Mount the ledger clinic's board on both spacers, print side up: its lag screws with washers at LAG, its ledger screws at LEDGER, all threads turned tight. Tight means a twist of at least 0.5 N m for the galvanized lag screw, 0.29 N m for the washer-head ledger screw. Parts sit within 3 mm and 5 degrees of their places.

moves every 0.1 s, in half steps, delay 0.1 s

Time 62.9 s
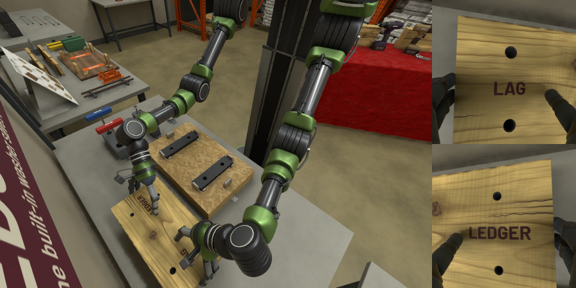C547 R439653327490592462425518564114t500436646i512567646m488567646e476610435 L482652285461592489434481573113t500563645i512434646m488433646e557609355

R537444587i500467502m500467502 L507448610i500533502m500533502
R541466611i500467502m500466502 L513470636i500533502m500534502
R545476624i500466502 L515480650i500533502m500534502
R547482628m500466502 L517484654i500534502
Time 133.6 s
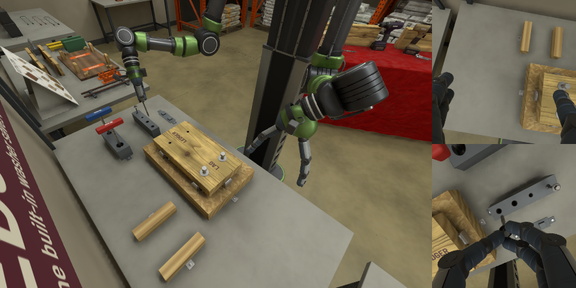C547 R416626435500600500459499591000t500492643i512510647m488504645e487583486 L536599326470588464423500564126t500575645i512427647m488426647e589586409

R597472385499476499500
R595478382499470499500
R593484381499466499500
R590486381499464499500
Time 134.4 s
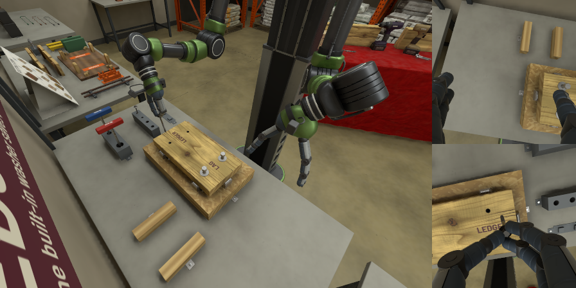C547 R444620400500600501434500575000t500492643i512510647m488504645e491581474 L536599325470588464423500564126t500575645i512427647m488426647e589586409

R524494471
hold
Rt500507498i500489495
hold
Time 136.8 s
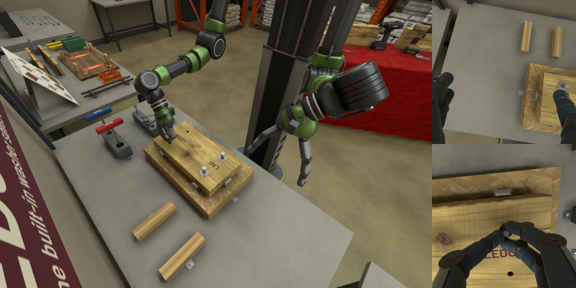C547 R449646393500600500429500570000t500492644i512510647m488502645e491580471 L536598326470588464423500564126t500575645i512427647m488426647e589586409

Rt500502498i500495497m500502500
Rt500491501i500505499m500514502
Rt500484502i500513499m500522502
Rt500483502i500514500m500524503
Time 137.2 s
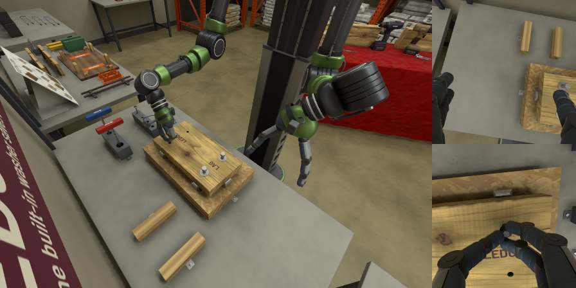C547 R449646393500600500429500570000t500491643i512511646m488502644e491581472 L536599326470588464423500564126t500575645i512427647m488426647e589586409

Rt500489501i500512500m500523503
Ri500505501
Rt500499500m500503500
R500494503i500499500m500498500
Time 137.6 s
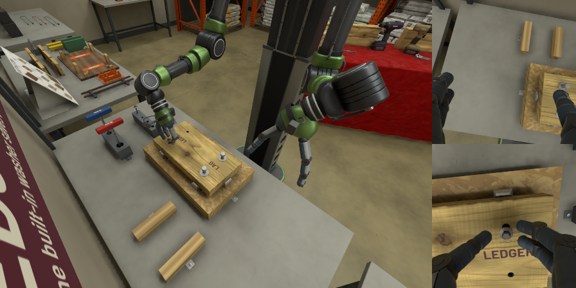C547 R449646393500600500429500570034t500475645i512525646m488527646e491581471 L536599325470588464423500564126t500575645i512427647m488426647e589586409

R501480504i500499500m500496500
R497464508500502500500
R480456531496508504500
R457456559493514510500
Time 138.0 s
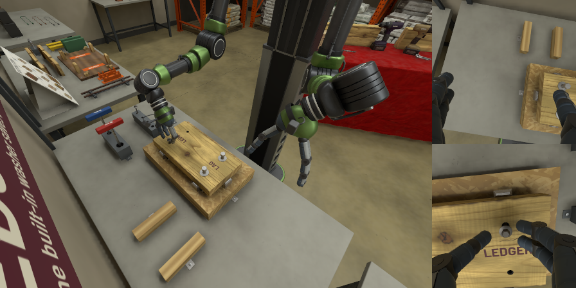C547 R449644393500600500429500570033t500475645i512524647m488525646e491581472 L536599326470588464423500564126t500575645i512427647m488426647e589586410

R435468588489522514500
R425478607487526515500
R420486615487528515500
R415490616489528517500
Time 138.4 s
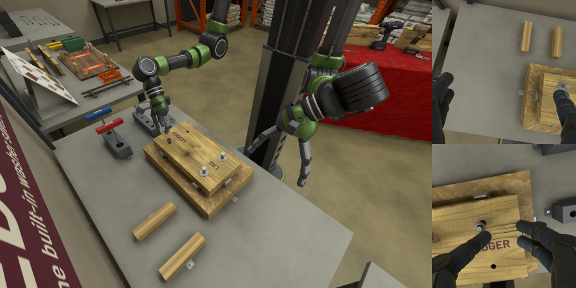C547 R441639403494600495436500576032t500475645i512524647m488524646e495583480 L536599325470588464423500564126t500575645i512427647m488426647e589586409

R412492616491526514500
R411496615494524511500
R408498612497522508500
R408504612500520503500
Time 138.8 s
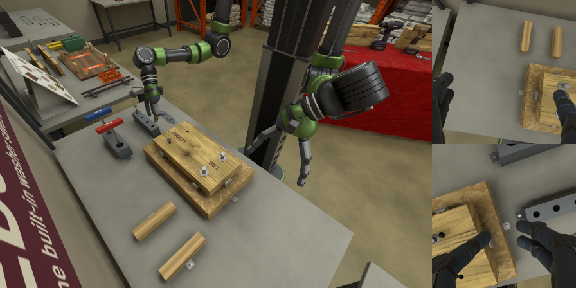C547 R427637421486599491447501585032t500475645i512524647m488524646e498585488 L536598326470588464423500564126t500575645i512427647m488426647e589586409

R405506609503518497500
R403510609507516490500
R400512606509512486500
R401514605510512482500
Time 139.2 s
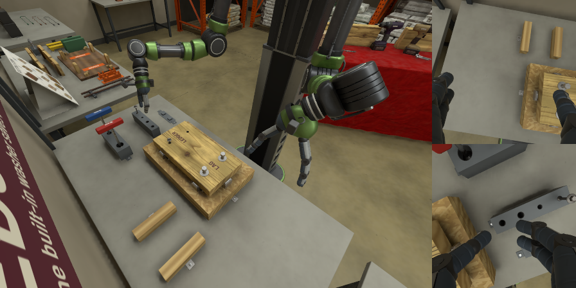C547 R413638437486599493456500590032t500475645i512524647m488524646e493584490 L536598326470588464423500564126t500575645i512427647m488426647e589586409

R403516604510510482500
R407518599510510482500
R427528580507508485500
R450536555
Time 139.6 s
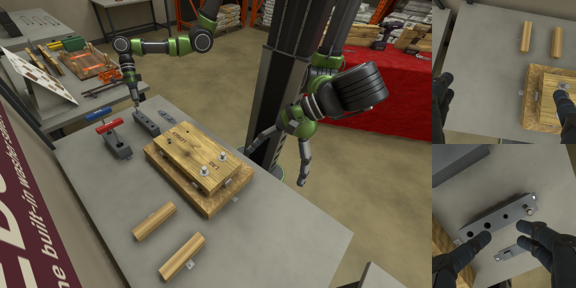C547 R397641453495600498461500592032t500475645i512524647m488524646e477580490 L536598326470588464423500564126t500575645i512427647m488426647e589586409

R474532531
hold
hold
hold
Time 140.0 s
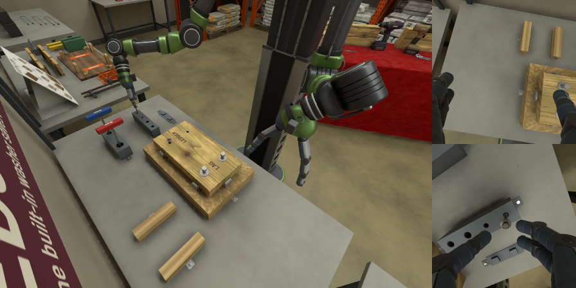C547 R391646460500600500463500593032t500475645i512524647m488524646e469576491 L536598326470588464423500564126t500575645i512427647m488426647e589586410

hold
hold
R503516500
R504532499501500499500t500507498i500494499m500495499
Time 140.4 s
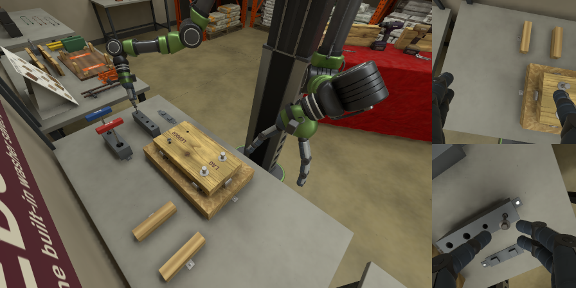C547 R391646460500600500463500593032t500475645i512524647m488524646e469576491 L536598326470588464423500564126t500575645i512427647m488426647e589586410

R504542499t500502500i500498500m500498500
R503542500t500510497i500492498m500492498
R503530500t500498501i500501500m500500501
Rt500498501
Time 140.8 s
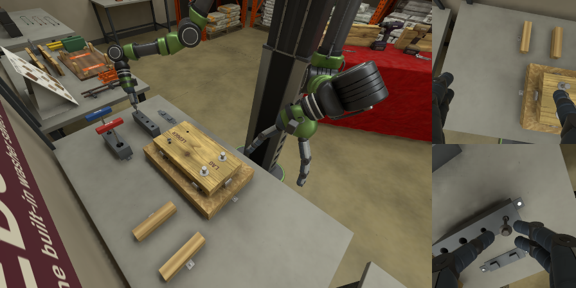C547 R391653460501600501463500593021t500481644i512519646m488519646e467575490 L536598326470588464423500564126t500575645i512427647m488426647e589586409

Rm500503501
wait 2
Rt500504500i500497500m500495500
Rt500505500i500496500
Rm500495500
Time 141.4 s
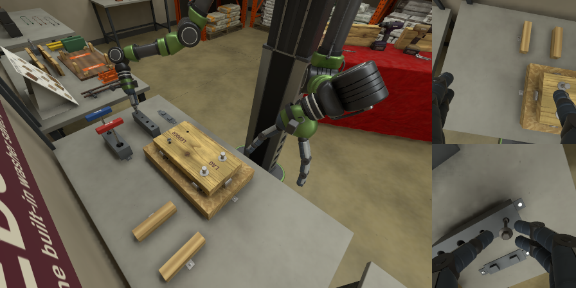C547 R391654460501600501463500593026t500478645i512521646m488521647e466574490 L536598326470588464423500564126t500575645i512427647m488426647e589586409

Rt500505500i500496500m500495500
Rt500505500i500496500m500495500
Rt500505500i500496500m500495500
Rt500505500i500496500m500495500
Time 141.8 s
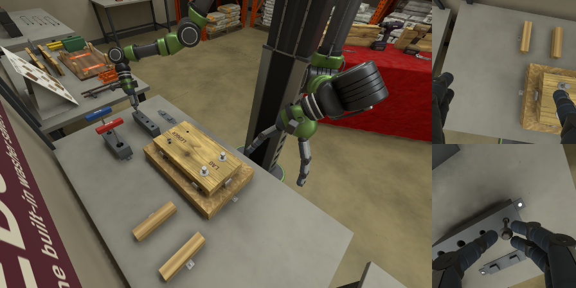C547 R391654460501600501463500593015t500484645i512517646m488515647e466574490 L536598326470588464423500564126t500575645i512427647m488426647e589586409

Rt500505500i500496500m500495500
Rt500499500i500496500m500495500
Rt500499500i500501500m500494500
Rt500501500i500499500m500496500
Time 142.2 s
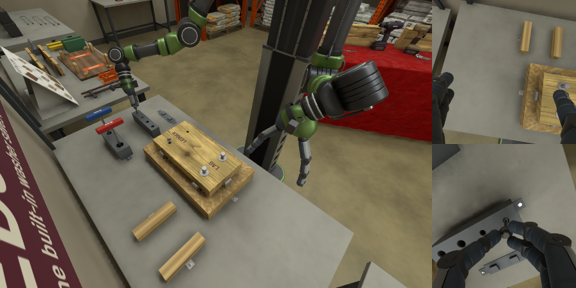C547 R391654460501600501463500593007t500488646i512514647m488510647e466574490 L536598326470588464423500564126t500575645i512427647m488426647e589586409

Rt500508498i500497499m500498499
R501496501t500508497i500495498m500497497
R501482501t500507497m500496497
R503462503t500505498
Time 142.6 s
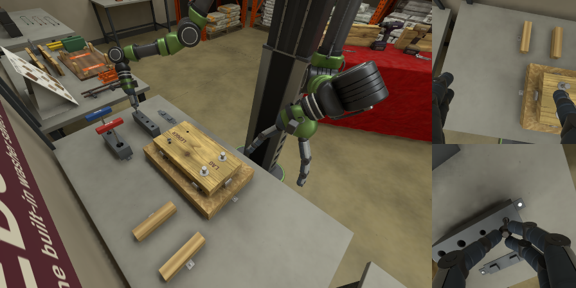C547 R391654460501600501463500593003t500490645i512513646m488507647e466574490 L536598326470588464423500564126t500575645i512427647m488426647e589586409

R501432501t500505499i500495499
R504406499t500505498m500497499
R520392486t500506498i500494498m500497499
R540394466500498500500t500506497i500492497m500496499
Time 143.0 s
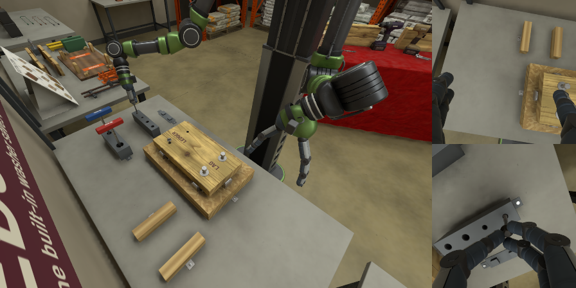C547 R391646460500600501463500593000t500493644i512513647m488505645e468575491 L536598326470588464423500564126t500575645i512427647m488426647e589586409

R566412441500496500500t500506497i500491497
R586434419500494500500t500507497i500490496m500496498
R601450404t500507497i500489496m500495498
R609460397500494500500
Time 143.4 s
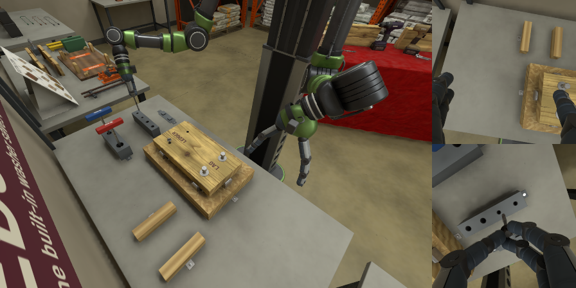C547 R398632453500600501462499592000t500494644i512513647m488503645e476579489 L536598326470588464423500564126t500575645i512427647m488426647e589586409

R610462395
R611464397499494499500
R617466402499490499500
R624470409499484499500t500506498m500497499
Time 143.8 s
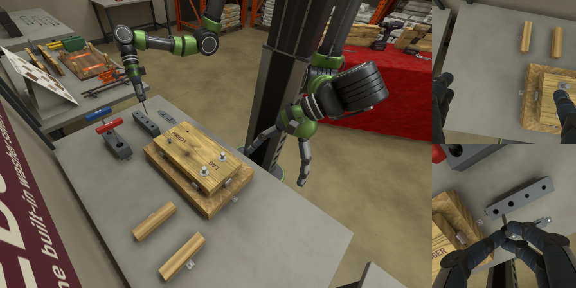C547 R415626437500600501459499591000t500494644i512513647m488502644e486582486 L536599326470588464423500564126t500575645i512427647m488426647e589586409

R632476421499478499500t500507497m500496498
R639482431499472499500
R643486441499468499500i500488495
R646488446500466500500
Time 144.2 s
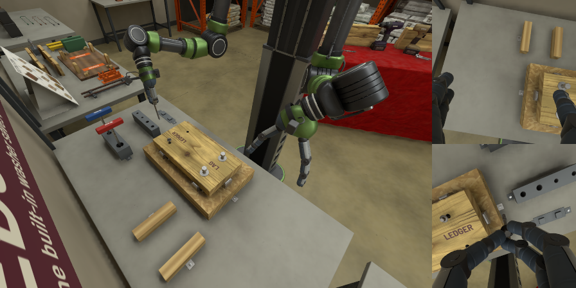C547 R434622423500600501450499587000t500494644i512512647m488502644e495585486 L536599326470588464423500564126t500575645i512427647m488426647e589586409

R643490449500466500500
R636490453500466500500
R612490460499472499500
R585494473499478499500
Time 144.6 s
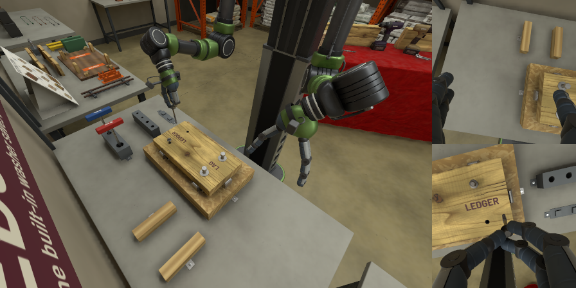C547 R456620415499600501436498577000t500494644i512512647m488502644e503586488 L536598326470588464423500564126t500575645i512427647m488426647e589586409

R551496484
R527498493t500506498i500490496m500498499
Rt500502500i500492497m500500501
Rt500501500i500493497m500501501
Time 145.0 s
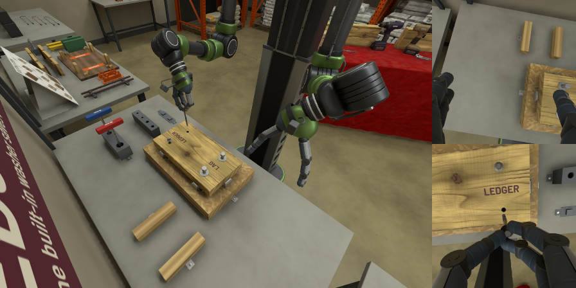C547 R466619411499600501429499570000t500494644i512512647m488502644e506586489 L536599325470588464423500564126t500575645i512427647m488426647e589586409

Rt500502499
Rt500504498i500492497m500499499
R501502501t500506498i500491497m500498499
R500516500t500505498
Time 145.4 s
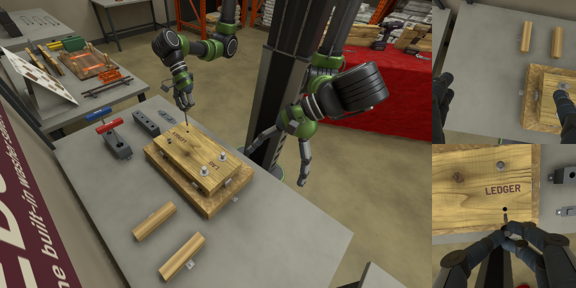C547 R467619411500600501429499570000t500493644i512512647m488503645e506586489 L536599326470588464423500564126t500575645i512427647m488426647e589586409

R499534499i500491496
R499546499t500505498i500490496
R500550500
R501552501
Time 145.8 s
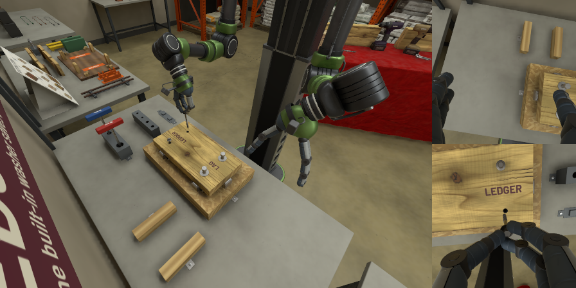C547 R467623411500600501429499570000t500493644i512512647m488503645e506586489 L536599326470588464423500564126t500575645i512427647m488426647e589586409

R503556503
R504560504
R506566506
R507570507
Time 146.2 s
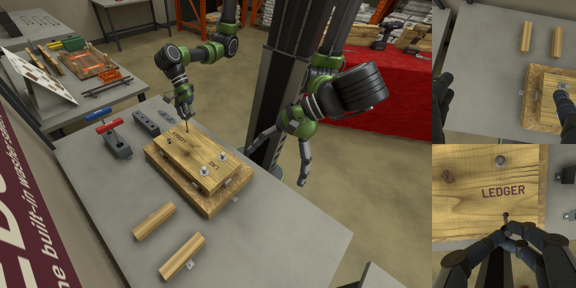C547 R467632410500600501429499570000t500493645i512512647m488502645e507587490 L536599326470588464423500564126t500575645i512427647m488426647e589586409

R506570506t500502499i500493497m500499500
R504560504m500500501
R503544503t500504499i500494498m500499500
R503526503m500500499
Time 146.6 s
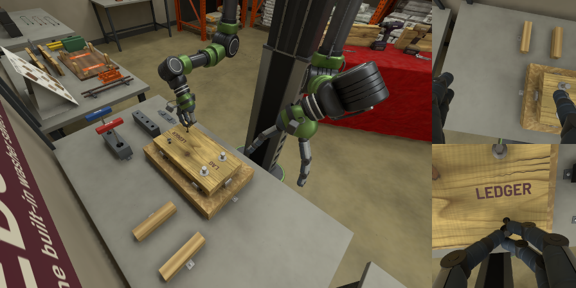C547 R467643411500600501429499570000t500492645i512512647m488503645e508587491 L536599326470588464423500564126t500575645i512427647m488426647e589586409

hold
R501504501t500505498m500499499
Rt500506497i500492497m500498499
Rt500507497i500491497m500497499
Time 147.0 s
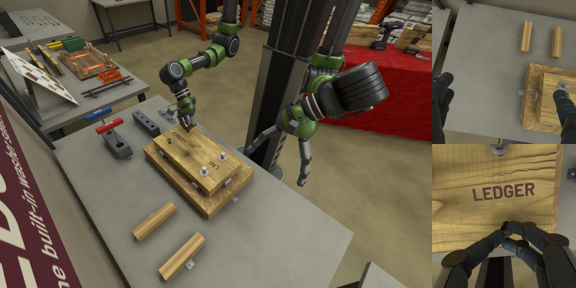C547 R467646411499600500429499570000t500493645i512513647m488503645e508587492 L536598326470588464423500564126t500575645i512427647m488426647e589586409

Ri500490497m500496499
Rt500506497i500492497
Rt500502499i500497499m500499499
Rt500499500i500501500m500502500
Rt500498500i500502500m500503500
Rt500496500i500504500m500504500
Rt500495500i500505500m500505500
Rt500486500i500513500m500516501
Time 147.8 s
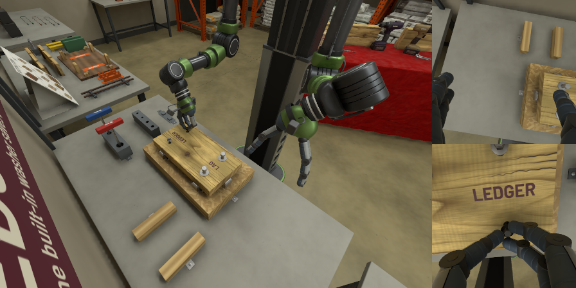C547 R467646411499600500429499570002t500491645i512515646m488505645e508587491 L536599326470588464423500564126t500575645i512427647m488426647e589586409

Rt500479501i500523500m500527502
Rt500480501i500521500m500524502
Ri500510500
Rt500493500i500501500m500507500
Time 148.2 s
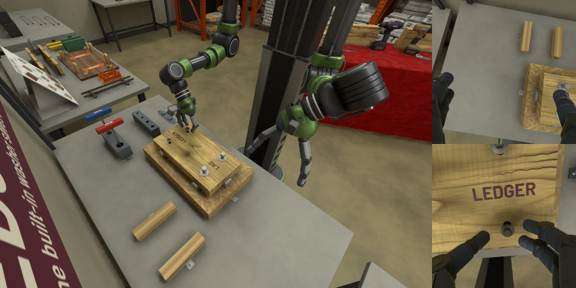C547 R468646411500600501429499570045t500470646i512535647m488529647e508587492 L536599326470588464423500564126t500575645i512427647m488426647e589586409

Ri500497500
R500496503
R500478503
R496458504
R470438510496502504500
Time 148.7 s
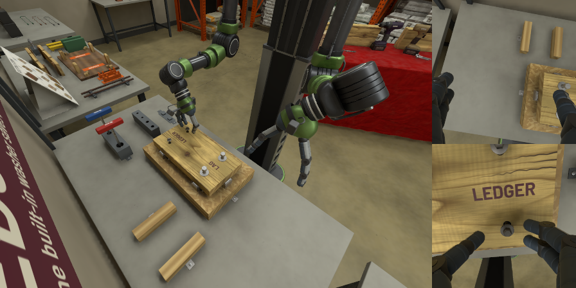C547 R467645411500600501429499570051t500466646i512534647m488533647e508587492 L536599326470588464423500564126t500575645i512427647m488426647e589586409

R439428518490504510500
R406432527484504515500
R385440534481506518500 L497498506
R372448535480506520500 L486498517
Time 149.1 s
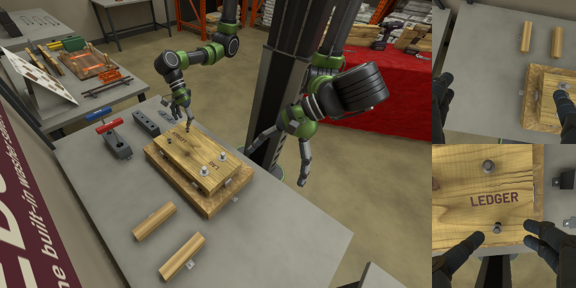C547 R460636413496600497430500571051t500466646i512534647m488533647e507587492 L536599325470588464423500564126t500575645i512427647m488426647e589586409

R367450538480506522500 L470498535500498497500
R365452537480506522500 L448498556500496497500
R365454537480506522500 L433496574501494496500
R362460534481506521500 L423498587501494496500
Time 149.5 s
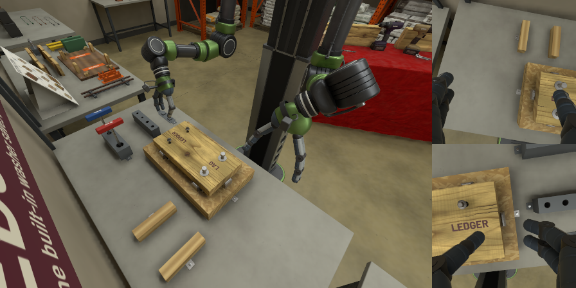C547 R440628418485598486432500573051t500466646i512534647m488533647e504586491 L532598329471588464422500563126t500575645i512427647m488426647e589587412

R361466530483504520500 L418496591501494496500
R356476521484502518500 L416496591500496494500
R356486513487498515500 L416496591501496496500
R354496505491496511500 L416496591500496497500
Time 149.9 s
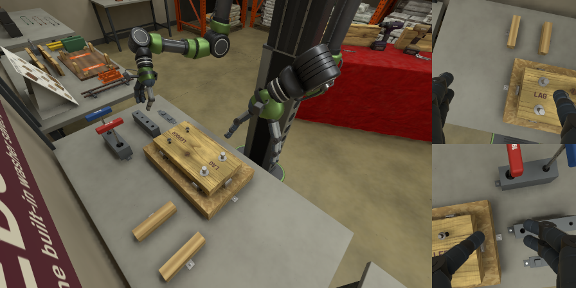C547 R419622422475594477433501575051t500466646i512534647m488533647e495585489 L520598342475590463420502560126t500575645i512427647m488426647e590587417

R353502498493494510500 L416498591500494497500
R353506496494494508500 L416498591501494496500
R354508494496494507500 L417496590
R359510496496494507500 L418496591501496496500
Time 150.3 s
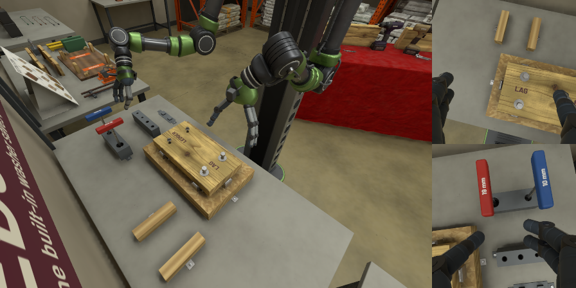C547 R396623422471591472431501573051t500466646i512534647m488533647e479580484 L507598356479590463419505558126t500575645i512427647m488426647e590587419

R369508494494494506500 L423498587501496496500
R394506497496494504500 L433498574
R421502496 L448498559501498499500
R455500500 L470498538
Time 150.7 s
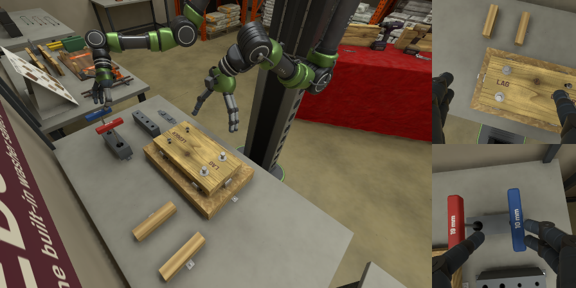C547 R374625421470590469429501570051t500466646i512534647m488533647e461569480 L495598369482591463417507556126t500575645i512427647m488426647e586587417

L486498520
R496498501500500503500
hold
hold
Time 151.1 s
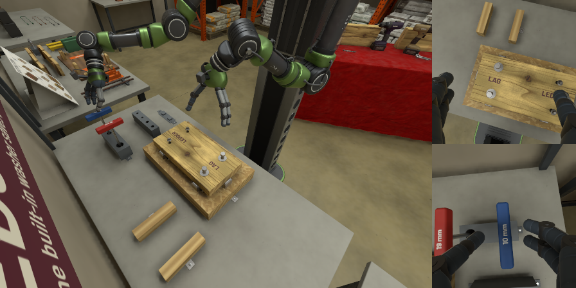C547 R368625421469590468428501570051t500466646i512534647m488533647e455564478 L490598374482591463417507556126t500575645i512427647m488426647e584587417

L503498500
hold
hold
R504496499 L504498499
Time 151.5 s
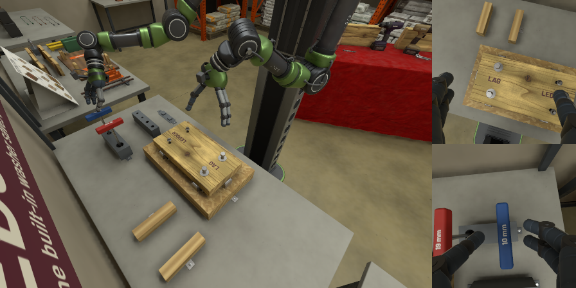C547 R368625421469589468428500570051t500466646i512534647m488533647e455564478 L490598374482591463417506556126t500575645i512427647m488426647e584587417

L506500497
hold
hold
hold
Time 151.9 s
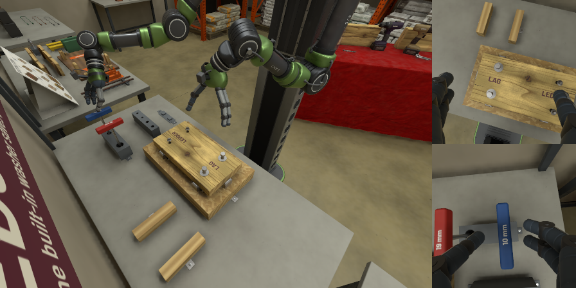C547 R368625420469589468428500570051t500466646i512534647m488533647e455564478 L490598373482591463417506556126t500575645i512427647m488426647e584587417

hold
R503510500t500505500i500495500m500495500 L504498501
R503522500499500501500
R503538500t500505500i500495500m500495500
R504546501t500505500i500495500m500495500
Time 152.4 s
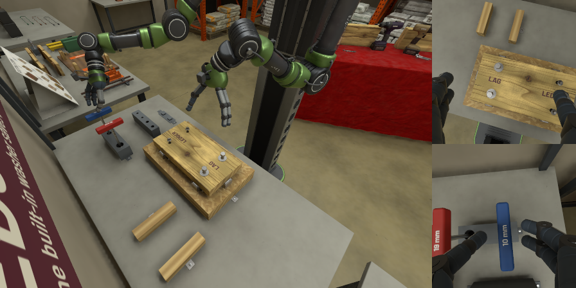C547 R368627420468589468428500570043t500469646i512530647m488529647e455564478 L491598373482591463417506556126t500575645i512427647m488426647e584587417

R504546501t500511497i500491498m500492498
R504540501t500503500i500497500m500497500
R504526501t500512497i500491498m500491498
Rt500497501i500502501m500501501
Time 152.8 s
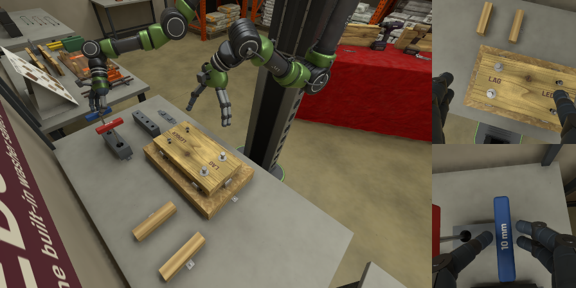C547 R368634420468589467428500570030t500477645i512524646m488524646e453563478 L491598373482591463417506556126t500575645i512427647m488426647e584587417

Rm500502501
Ri500504501
hold
Rm500501500
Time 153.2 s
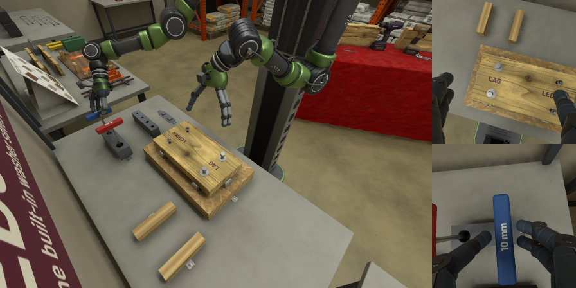C547 R368635421468589467428500570033t500475645i512525647m488524647e453562478 L491598373482591463417506556126t500575645i512427647m488426647e584587417

hold
hold
hold
hold
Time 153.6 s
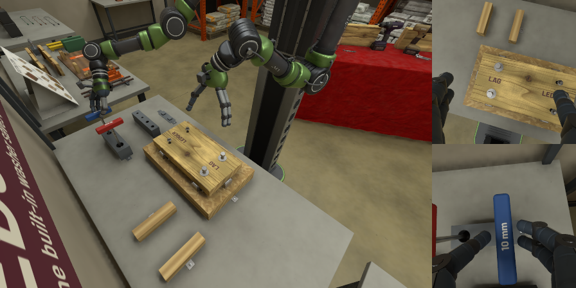C547 R368635421468589467428500570034t500474645i512525647m488525647e453562478 L491598373482591463417506556126t500575645i512427647m488426647e584587417

hold
hold
hold
hold
